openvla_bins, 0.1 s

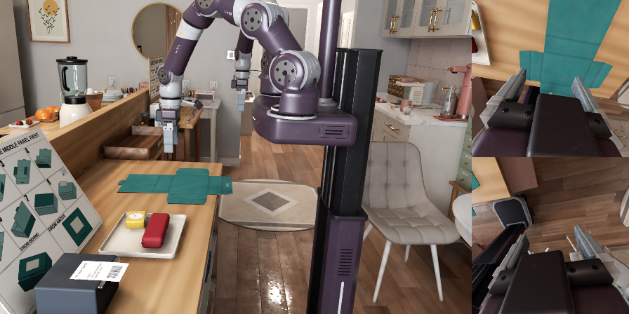R 23 -222 1742, -3 96 28, 0 -28 96, 94. L -211 -41 1297, -3 96 28, 0 -28 96, 94. Base. Camera 498, 4 -96 -28

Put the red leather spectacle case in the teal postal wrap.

124 130 125 128 128 128 255 128 130 124 127 133 129 255 128 128 128
